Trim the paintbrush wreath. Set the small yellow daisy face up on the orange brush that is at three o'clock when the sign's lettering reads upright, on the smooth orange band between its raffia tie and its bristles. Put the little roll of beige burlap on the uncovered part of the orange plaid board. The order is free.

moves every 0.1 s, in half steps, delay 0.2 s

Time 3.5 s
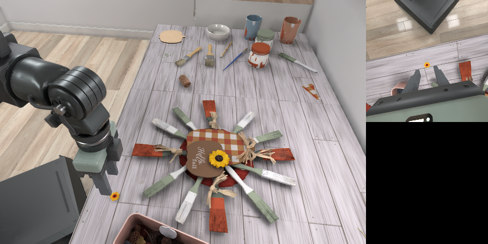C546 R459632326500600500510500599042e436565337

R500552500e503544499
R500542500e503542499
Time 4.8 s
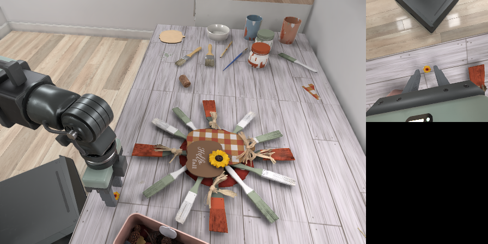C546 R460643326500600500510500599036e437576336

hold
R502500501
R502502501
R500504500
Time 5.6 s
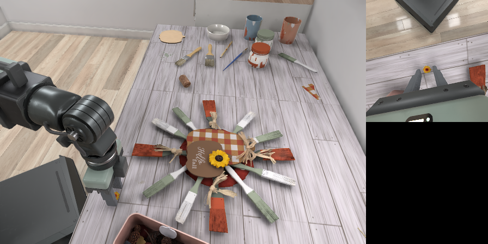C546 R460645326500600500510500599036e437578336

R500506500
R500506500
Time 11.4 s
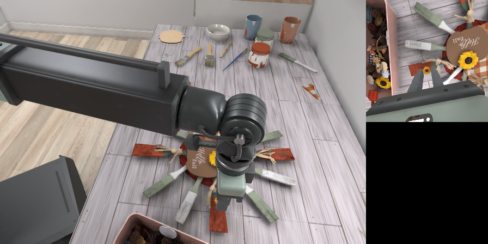C546 R524638317500600500510500599024e500572326

hold
R500498500500500500497
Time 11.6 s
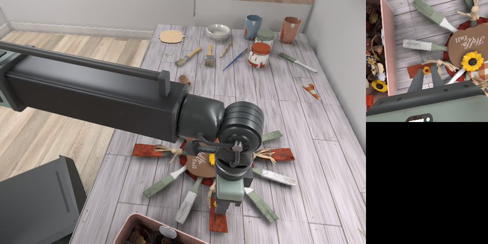C546 R524641317500600500510500599024e500574326

hold
R500500500
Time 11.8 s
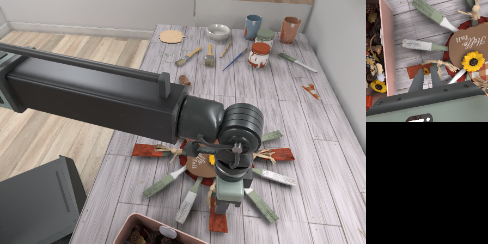C546 R524641317500600500510500599021e500574326

hold
R500500500500500500497
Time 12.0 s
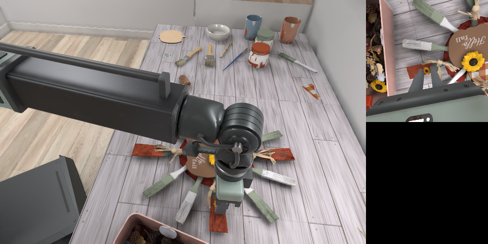C546 R524641317500600500510500599021e500573326

hold
hold
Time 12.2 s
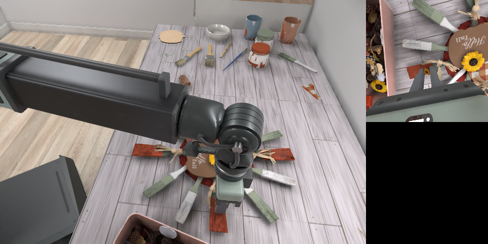C546 R524641317500600500510500599015e500573326

hold
hold
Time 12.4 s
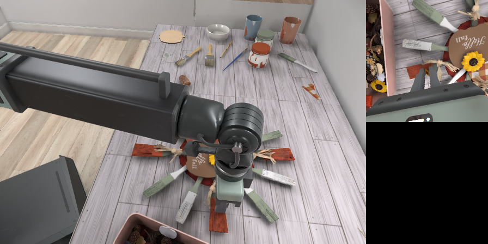C546 R524641317500600500510500599015e500573326

hold
R500500500500500500503
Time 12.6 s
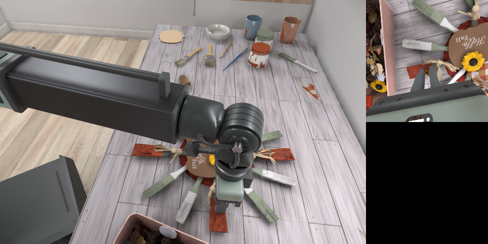C546 R524641317500600500510500599015e500573326

R500500500500500500515
hold
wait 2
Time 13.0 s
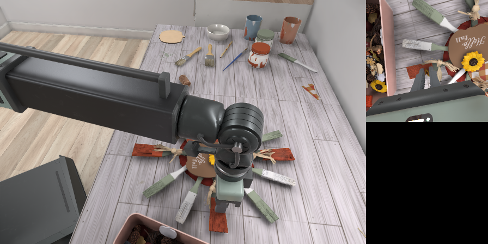C546 R524641317500600500510500599015e500573326

hold
hold
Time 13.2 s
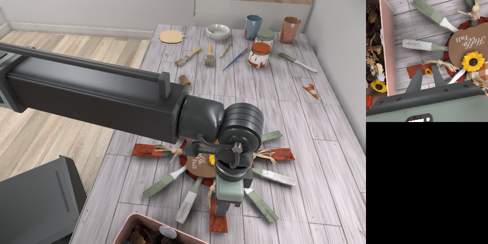C546 R524641317500600500510500599030e500573326

R500496500
R500484500e500484500
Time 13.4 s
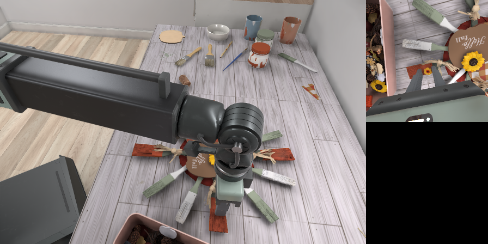C546 R524641317500600500510500599030e500573326

R500468500e500470500
R500460500e500462500
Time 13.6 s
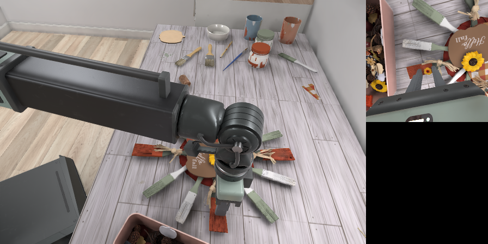C546 R524639317500600500510500599030e501572326

R500466500e500466500
R500480500e500482500
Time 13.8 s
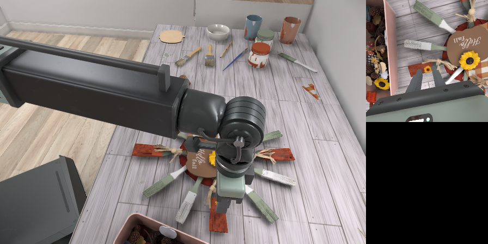C546 R524635317500600500510500599030e501568326

hold
hold
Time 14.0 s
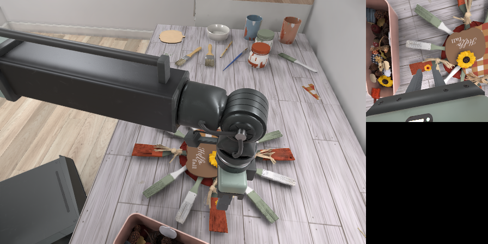C546 R524632317500600500510500599030e501565326

R497502517500504500522
R494500536500510500500
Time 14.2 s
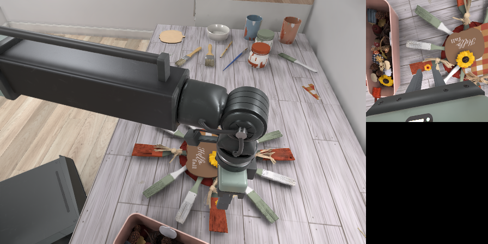C546 R524632317500600500510500599030e501565326

R490500560500514500500
R489500578500518500500
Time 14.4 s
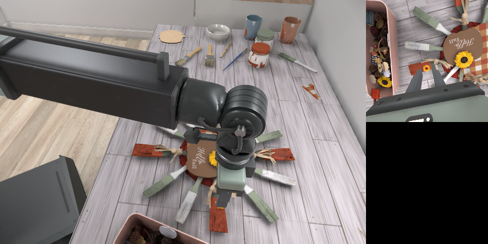C546 R523633321500600500514500599030e500566330

R484500592500522500500
R483500598500524500500
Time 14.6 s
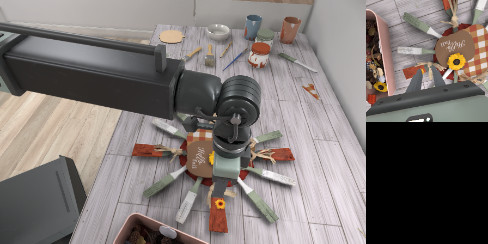C546 R522633329500600500521500598053e498566337

R482498600500524500500
R485500599500524500500
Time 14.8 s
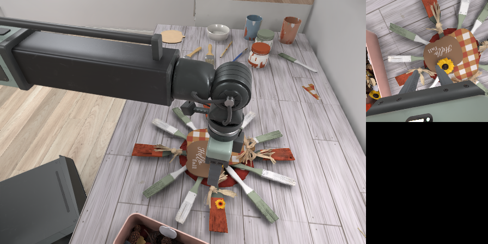C546 R520633340500600500529500596052e496566347

R485500599502526501500
R484500601502526501500
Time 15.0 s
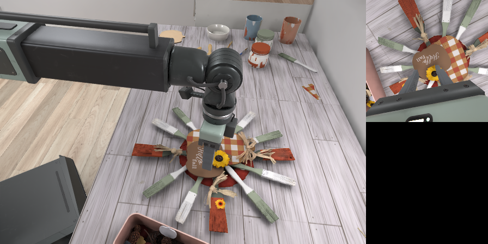C546 R519633351500600499538501592052e494566357

R484498601500524500500
R484498601500524500500
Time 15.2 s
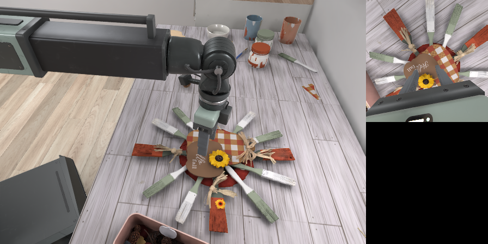C546 R517633362500600500547500588052e493566366

R484500601503524499500
R483500598503524499500
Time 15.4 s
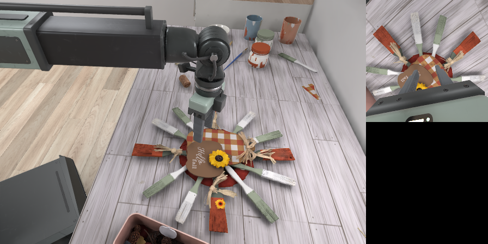C546 R515632373500600499555501583052e491565376

R484500601500524500500
R484500601500524500500
